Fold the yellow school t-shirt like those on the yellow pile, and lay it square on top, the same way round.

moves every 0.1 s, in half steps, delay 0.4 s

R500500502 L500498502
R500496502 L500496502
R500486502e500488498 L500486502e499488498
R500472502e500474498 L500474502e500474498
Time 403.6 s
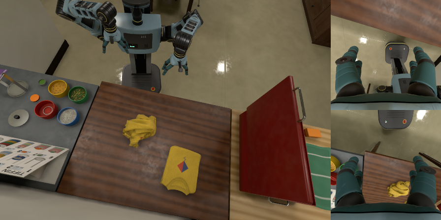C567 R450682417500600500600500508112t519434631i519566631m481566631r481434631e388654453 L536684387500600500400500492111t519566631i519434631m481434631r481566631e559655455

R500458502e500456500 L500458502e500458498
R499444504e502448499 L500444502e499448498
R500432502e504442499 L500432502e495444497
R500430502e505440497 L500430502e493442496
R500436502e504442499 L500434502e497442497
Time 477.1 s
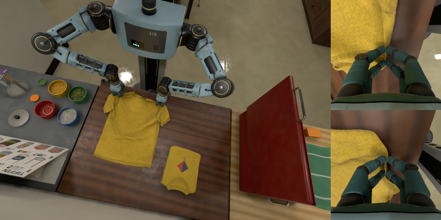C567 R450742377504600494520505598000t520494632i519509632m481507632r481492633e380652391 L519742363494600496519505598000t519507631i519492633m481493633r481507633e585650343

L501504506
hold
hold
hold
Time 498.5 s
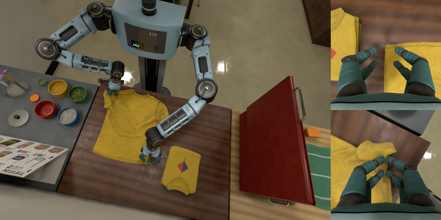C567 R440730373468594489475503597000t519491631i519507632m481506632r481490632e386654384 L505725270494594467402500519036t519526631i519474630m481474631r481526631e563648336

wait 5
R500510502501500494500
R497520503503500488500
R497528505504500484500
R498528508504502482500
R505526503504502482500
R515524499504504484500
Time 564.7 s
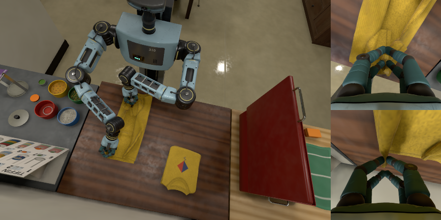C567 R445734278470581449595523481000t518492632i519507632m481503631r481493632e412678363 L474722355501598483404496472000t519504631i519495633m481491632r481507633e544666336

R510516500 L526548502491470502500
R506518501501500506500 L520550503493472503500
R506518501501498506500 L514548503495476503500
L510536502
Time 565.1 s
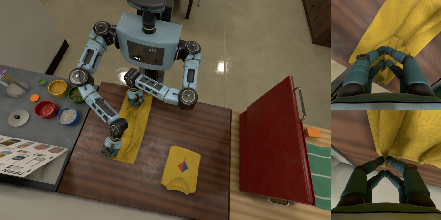C567 R448736277467580450594527481000t518491632i519507632m481503631r481493632e416679362 L482728354506597477412494452000t519504631i519495633m481491632r481507633e548669335

R501506502 L505520503498492501500
hold
hold
hold
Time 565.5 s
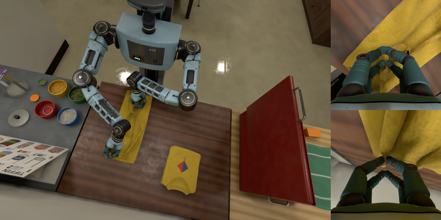C567 R449739277465579450594530481000t519491632i519507632m481503631r481493632e419680362 L485736354509596474422491439000t519504631i519495633m481491632r481507633e549673336

hold
hold
L500498500
L498498501
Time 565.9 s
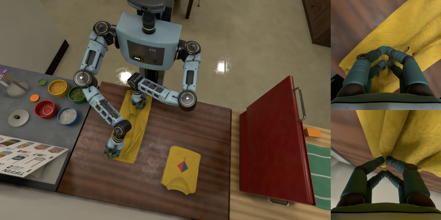C567 R449740277464579450593531482000t519491632i519507632m481503631r481493632e420681361 L486739354509596473424490436000t519504631i519495633m481491632r481507633e549674336

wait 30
L502500500
R504500501 L506500501
R508500500500502500500 L508502500500498500500
R512500501 L512502501
R514498501 L513502499
hold
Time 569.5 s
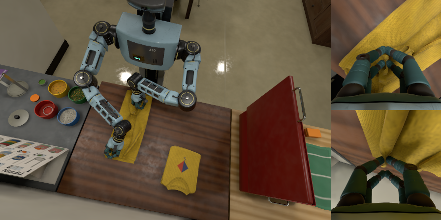C567 R449740277464579450593531482000t519491632i519507632m481503631r481493632e420681361 L486739354509596473424490436000t519504631i519495633m481491632r481507633e548674336

hold
hold
hold
hold
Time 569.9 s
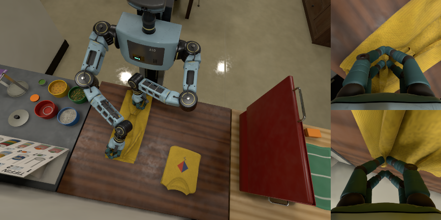C567 R451740277464579450593531481000t519491632i519507632m481503631r481493632e422681361 L487739354509596474424490436000t519504631i519495633m481491632r481507633e550674336

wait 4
R502500500500500492500e493494503 L503500505504500499500i500540468
R504500501497500485500t500521487i500469478m500472479r500529479 L505500505507500497500t500481488i500533476m500533478r500468478
R506500501497498479500t500504495i500491492m500494493r500508493 L506502508511498496500t500499496i500510491m500511492r500490492
R506500501495498476500t500489499i500512498m500516499r500488499 L506502508512498494500t500515499i500487497m500490498r500511498
R506500501496498474500t500486500i500517500m500520500r500484500 L508502508512498494500t500517500i500482499m500485499r500516499
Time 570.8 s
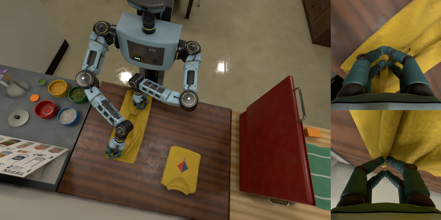C567 R451740277464579450593531481000t519491632i519507632m481503631r481493632e422681361 L488739353509596474424490436000t519504631i519495633m481491632r481507632e550674336

R506500501496500474500t500485501i500518501m500517501 L508500508512500494500t500515501m500483500r500518500
R512500501497500479500t500493501i500510501r500491501 L513500513t500508501m500490501r500510501
R519500498496500483500i500503500 L517500516m500497500r500503500
R523500497497500485500t500501500 L522502521
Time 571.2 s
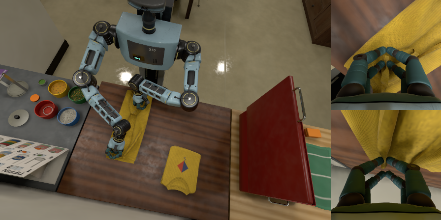C567 R452741277473581448596520481008t519487630i519511630m481509630r481489630e419680362 L489740354512597479425495435004t519512630i519491630m481489630r481511630e551674336

R525500498497500487500t500501500 L526502522
R525498498497500487500 L526500522
R525494498498500489500 L524496520
R518478502500500492500 L518480510503500503500
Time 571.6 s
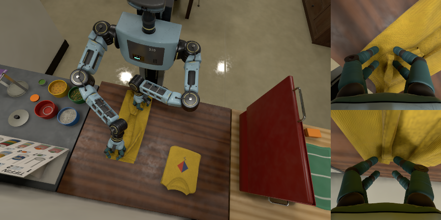C567 R454741276483583447598508481031t519476631i519524631m481522631r481478631e415682363 L491740356513598483424499435029t519523631i519477631m481476631r481524631e552675336

R508460508503500495500 L515462499509500506500
R501444513507500497500 L510448492512500509500
R499438514509498498500 L509442488516500512500
R499436514509500498500 L509438488516500512500
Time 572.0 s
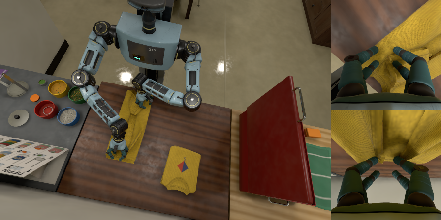C567 R458741275488583446598501481030t519477631i519523631m481523631r481477631e416683363 L495740359513598483424499435030t519523631i519477631m481476631r481524631e555675336

R499438512509500498500 L509440486514500511500
R500456510 L506458491
L503476497505500503500
R499490504 L500492500
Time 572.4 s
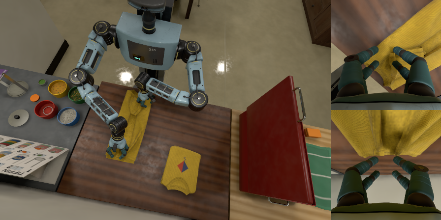C567 R459733277490585448598500481030t519477631i519523631m481523631r481477631e415680363 L496732358508599490424500435030t519523631i519477631m481476631r481524631e561673336

hold
hold
hold
R496498507501488502500t500495500i500505500m500505500r500495500 L496500501500508500500t500512500i500488500m500489500r500511500
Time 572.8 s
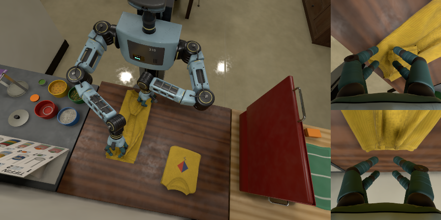C567 R459726278491587451598500481030t519477631i519523631m481523631r481477631e413677363 L497725357504600495424500435030t519523631i519477631m481476631r481524631e567670336

R491496510505474505500 L490502500502516500500t500524500i500476500m500477500r500523500
R487496513509464506500e475488509 L484502500502522500500t500532500i500466500m500466500r500533500
R485494513511460507500 L480502499502524500500t500525500i500473500m500472500r500528500
R484494515511460507500r500499500 L480502499501524502500t500515499i500483499m500483499r500517499
R484494515511460507500 L480502499501524502500
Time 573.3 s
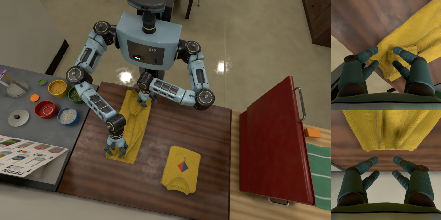C567 R459726278491587451598500482032t519476631i519524631m481524631r481476631e413676363 L497725357504600496424500435034t519526631i519475631m481475631r481525631e567670336

R486494515509458506500 L482502500501524502500
R487496513509458506500 L482504500502524500500
R487496513510458509500 L482504500502524500500
R486496515510460509500 L482504500502526500500
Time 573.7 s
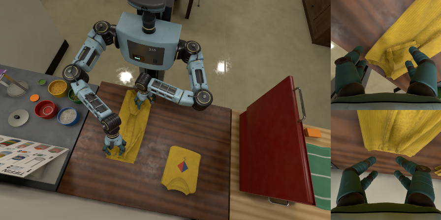C567 R457725280498589455600504503040t519472631i519528631m481528631r481472631e409675364 L494726356503600497416501445099t518558632i519443632m481442632r481557632e565670336

R486494515510460509500 L482502500501526502500
R486494515511460507500 L482502500501526502500
R487494513511460507500 L482502500501524502500
R487494513511460507500 L482502498502524500500
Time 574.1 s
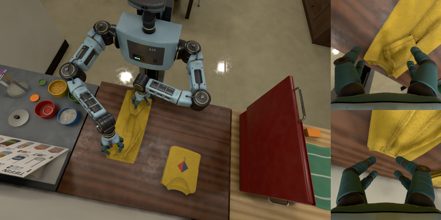C567 R455725282504591460596507526040t519472631i519528631m481528631r481472631e406674366 L491726356502600497410501457103t518560631i519440631m481440631r481559631e563670336

R487494513511458507500 L482502500502524500500
R487494513509458506500 L482502500502524500500
R487494513508458508500 L482502500501524502500
R487494513508460508500 L482504500501524502500
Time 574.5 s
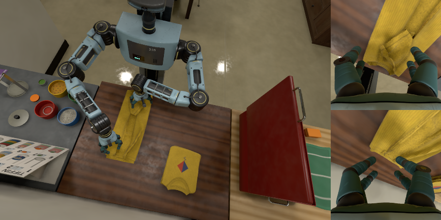C567 R452724285509594467588509547040t519472631i519528631m481528631r481472631e404673366 L488727356501600498405501470104t518560631i519440631m481440631r481559631e560670336

R489494514510460509500 L482504498501526502500
R489496514511460507500 L482506498500524502500
R491498512509462504500 L486514499500524500500
R493500513508462502500 L488526499500520500500
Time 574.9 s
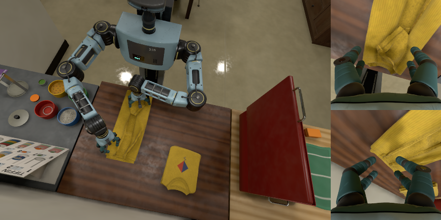C567 R450724287512596474574509567040t519472631i519528631m481528631r481472631e404672367 L485727355501600499401501483104t518560631i519440631m481440631r481559631e558671335

R495502511506464499500 L490534500500520500500
R498502510505464497500e505496497 L490538500500518502500
R498504510505464497500 L492538500500518502500
R498502510505464497500 L492540500500518502500
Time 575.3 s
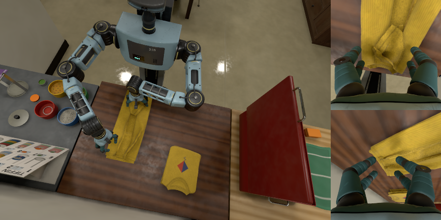C567 R448723289513598482557507582040t519472631i519528631m481528631r481472631e405672366 L482729355500600500400500497104t518560631i519440631m481440631r481559631e555671335

R498502510505464497500 L492540500500518500500
R500502508505466497500 L492538500500518500500
R501502506502476499500 L494526501
R501500504502486499500
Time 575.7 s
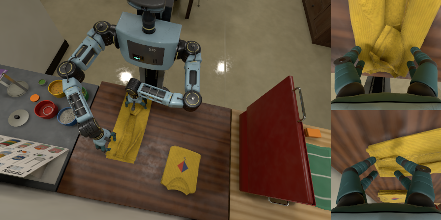C567 R448724290517598489539504592040t519472631i519528631m481528631r481472631e405671366 L480734354500600500400500508104t518560631i519440631m481440631r481559631e553674336

hold
hold
hold
hold
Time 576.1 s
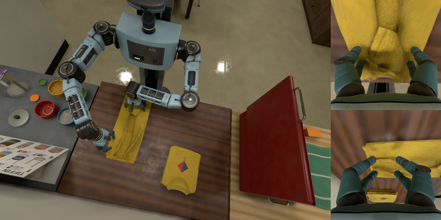C567 R447724291520598495521501598040t519472631i519528631m481528631r481472631e406672365 L478741354500600500402500518104t518560631i519440631m481440631r481559631e552676336

L501506502500502500500
L501512502
L501518502
L501518502
L502514500
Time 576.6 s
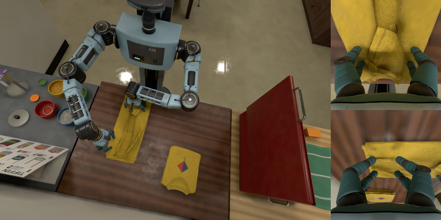C567 R447724291521598496519500598040t519472631i519528631m481528631r481472631e407672365 L478741354500600500402500518104t518560631i519440631m481440631r481559631e552676336

hold
L502502500498500500500
hold
hold
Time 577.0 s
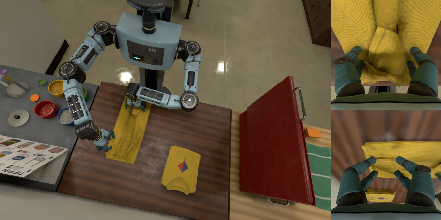C567 R447724291521598496519500598040t519472631i519528631m481528631r481472631e407672365 L478744354500600500402500519104t518560631i519440631m481440631r481559631e552677336

hold
hold
L500502502
hold
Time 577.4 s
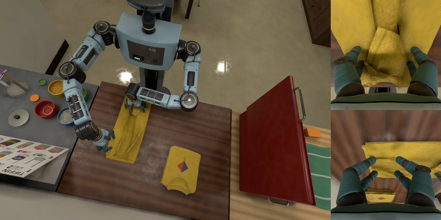C567 R447724291521598496519500598040t519472631i519528631m481528631r481472631e407672365 L478745354500600500402500519104t518560631i519440631m481440631r481560631e551678336

L501504502
hold
L502504500
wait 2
L501502504r500501500
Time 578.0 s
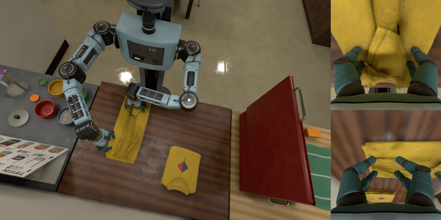C567 R447724291521598496519500598040t519472631i519528631m481528631r481472631e407672365 L478745354500600500402500519104t518560631i519440631m481440631r481560631e551678337

L503502513
L504502519
L505502524
L506502526
L506502526t500499500
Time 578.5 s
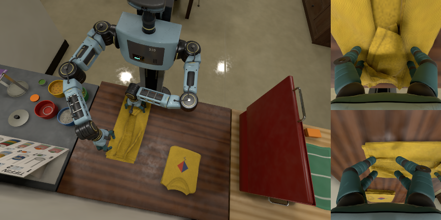C567 R447724292521598496519500598040t519472631i519528631m481528631r481472631e407672365 L478745354500600500402500519104t519560631i519440631m481440631r481560631e551678337

L506502526
L506502526i500500499
L506502526
L506502526t500500501r500499501
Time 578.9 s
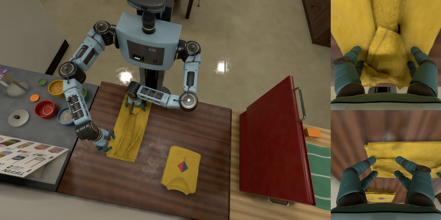C567 R447724291521598496519500598040t519472631i519528631m481528631r481472631e407672365 L479745358500600499402500519104t519560631i519440631m481440631r481561631e551678337

L506502526
L506502526
L506504526
L506502526t500499500i500500501
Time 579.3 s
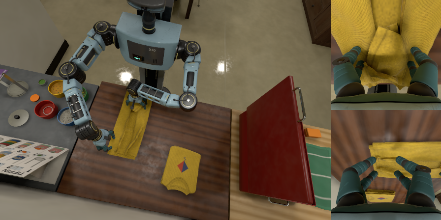C567 R447724291521598496519500598040t519472631i519528631m481528631r481472631e407672365 L480746361500600499402500519104t519560631i519440630m481440631r481561631e551679337

L506502526
L506502526500502500500i500501501r500498500
L504504526
L504502526m500500501
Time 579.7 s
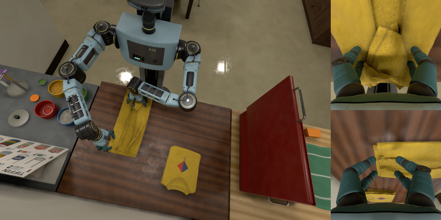C567 R447724291521598496519500598040t519472631i519528631m481528631r481472631e407672365 L480746365500600499402500519104t519561632i519440630m481440631r481561631e550679337

L505502522
hold
hold
Lt499500499m500501500
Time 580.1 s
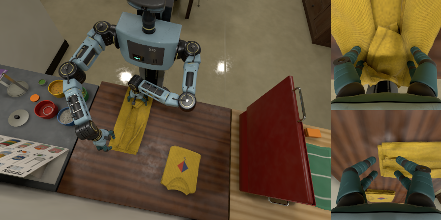C567 R447724291521598496519500598040t519472631i519528631m481528631r481472631e407672365 L481746368500600499402500520104t519560631i519440631m481440631r481560631e550680337

hold
Lr500500499
Lm500501500r500500499
Rt500497500i500503500m500503500r500497500 L501500504t500492500i500506500m500506500r500494500
L501486502t501486501i500512500m500512500r500486501
Rm500503500r500497500 L500470500t501486501i500512500m500512500r500486501
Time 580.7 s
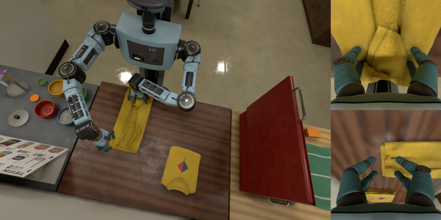C567 R447724291521598496519500598040t519472631i519528631m481528631r481472631e407672365 L481746370500600499402500520104t518560630i519440631m481439631r481560631e549680337

L500456498t500487500i500512500m500512500r500487500
L499450496502498500500t500488500i500512500m500512500r500489500
L501448496t500488500i500512500m500512500r500489500
L502450492502496500500t500495500i500512500m500512500r500488500
R501500502 L504460474502488500500t500495500i500510500m500511500r500495500
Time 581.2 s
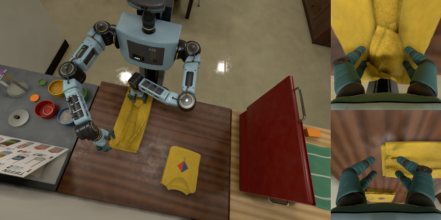C567 R447724291521598496519500598045t519469631i519531631m481530631r481470631e407672365 L481743370500600499402500520080t519546631i519450631m481450631r481548631e549680337

R503502503 L508474455501476502500t500496500i500505500m500505500r500495500
R503504503 L512484437501466502500t500499500i500501500m500501500r500499500
R505504503501500502500 L516488430501462502500t500490498i500515497m500515497r500483497
R505504503 L517488426501460502500t500499500i500501500m500501500r500499500
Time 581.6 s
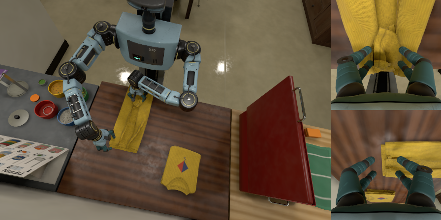C567 R447724291521598496519500598045t519469631i519531631m481531631r481469631e407672365 L481735369500600500402500518055t519535631i519464631m481463631r481535631e550676336

L517488426501460502500i500499500m500499500r500501500
R504502501 L515488427501460504500i500495501m500495501
R504504501 L515488427501460504500m500498500
R504504501502500500500 L515490427501460504500r500501500
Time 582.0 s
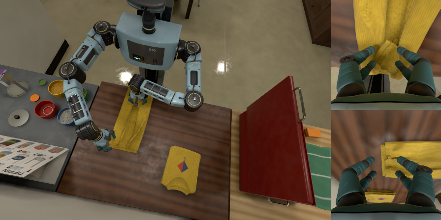C567 R448725292520598496519500598045t519469631i519531631m481531631r481469631e407672365 L483732359498600502400498501039t519528630i519473630m481472630r481527630e556674336

R503504503 L515488427501460504500
R503502503 L515490427501460504500
R503504503 L515488427501460504500
L515488427501460502500
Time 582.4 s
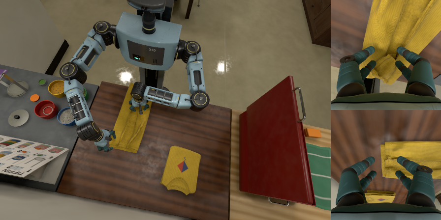C567 R448726291520598497519500598045t519469631i519531631m481531631r481469631e408672364 L485730347496600502402496479045t519531631i519469631m481469631r481531631e563674336

R503504503 L515490427503460503500
R503504503501500502500 L506494428503460503500
R503504503 L494498429505460503500
R504502501 L486502429506460501500
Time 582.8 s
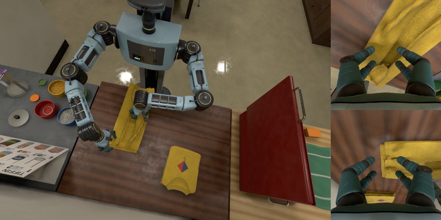C567 R449727291519598498519499598045t519469631i519531631m481531631r481469631e409672364 L487728335493600502410495457046t519531631i519469631m481469631r481531631e567673337

R504502501502500500500 L481504430506460501500
R503504503 L481504430506460501500
R503504503 L481504430506460501500
R503504503502500500500 L481504430506462501500
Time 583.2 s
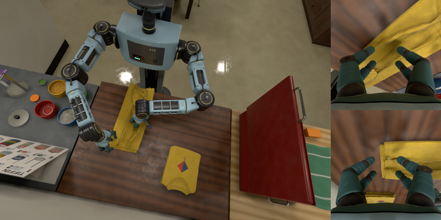C567 R449727292519598498519498598045t519469631i519531631m481531631r481469631e409673364 L488728323491600504422495438046t519531631i519469631m481469631r481531631e568673337

L481506430506462501500
R503502503502498500500 L481506430506460501500
R503504503502498500500 L481504430507460504500
R503504503 L479504430507460504500
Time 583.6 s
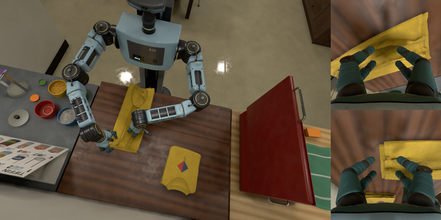C567 R450728291519598499519497598045t519469631i519531631m481531631r481469631e410673363 L485729311490599506437498422046t519531631i519469631m481469631r481531631e563673336

R503504503502500500500 L480504428505460503500
R503504503 L480504428506460501500
R503502503502500500500 L483504432506462501500
L488502454504474501500
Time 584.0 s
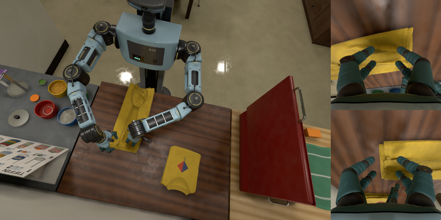C567 R450729291518598500518496598045t519469631i519531631m481531631r481469631e411673363 L481730300487599508456502410046t519531631i519469631m481469631r481531631e555674336

R501500502
hold
hold
hold
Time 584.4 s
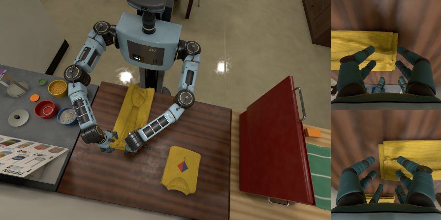C567 R451730291518598501518495598045t519469631i519531631m481531631r481469631e412673362 L478730288484598510476506403046t519531631i519469631m481469631r481531631e543673336

hold
hold
hold
hold
L503498505
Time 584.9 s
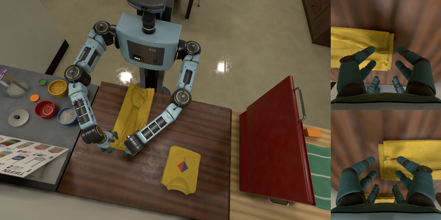C567 R451730291518598502518495598045t519469631i519531631m481531631r481469631e413673362 L478731286484598509480506402046t519531631i519469631m481469631r481531631e539672337

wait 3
R501512504 L501512502
R499526504 L501526502
R499540504 L501538502498498500500
R499544504 L503540503
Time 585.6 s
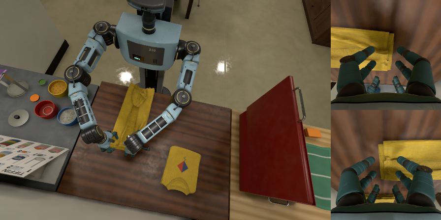C567 R451730291518598502518495598045t519469631i519531631m481531631r481469631e413673362 L478731286484598509480506402046t519531631i519469631m481469631r481531631e540672337

R501544506 L503542503
R501542506 L503542505
R501544506 L501542504
R499542504 L501538502
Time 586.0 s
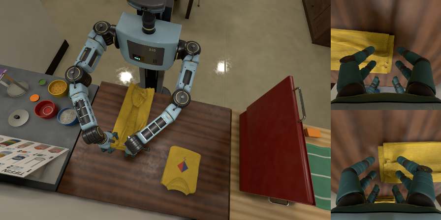C567 R450734291518598502518495598045t519469631i519531631m481531631r481469631e413675362 L478735286484598509480506402046t519531631i519469631m481469631r481531631e539674337

R499530504 L503528503
hold
hold
hold
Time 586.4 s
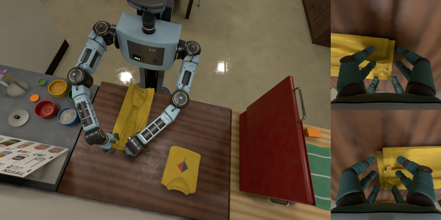C567 R450741292518598502518495598045t519469631i519531631m481531631r481469631e414678363 L478742286484598508480505402046t519531631i519469631m481469631r481531631e538677338

hold
hold
hold
hold
hold
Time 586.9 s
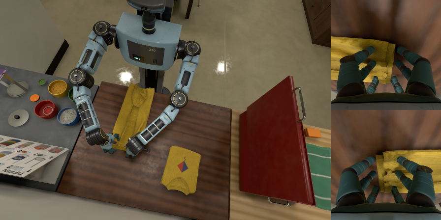C567 R450744292518598502518495598045t519469631i519531631m481531631r481469631e415680363 L478744286484598508480505402046t519531631i519469631m481469631r481531631e537678339

R501500502 L501500504
R501502502 L501502504
L501504504
L501504504
R501500502 L501504504
R501502502
hold
R501502502 L501504502
hold
R501502502i500500501
hold
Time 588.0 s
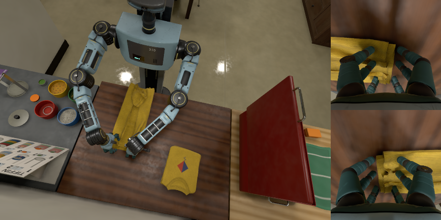C567 R450745292518598502518495598045t519469631i519531631m481531631r481469631e415680363 L478745286484598508480505402046t519531631i519469631m481469631r481531631e537679339

hold
R501502504t500505500i500495500m500495500r500505500 L501504504t500495500i500505500m500505500r500495500
R501502506 L503504507
R502502509t500505500i500494500m500495500r500505500 L502504511i500505500r500495500
R502502509t500505500i500494500m500495500r500505500 L504504511t500495500i500505500m500505500r500495500
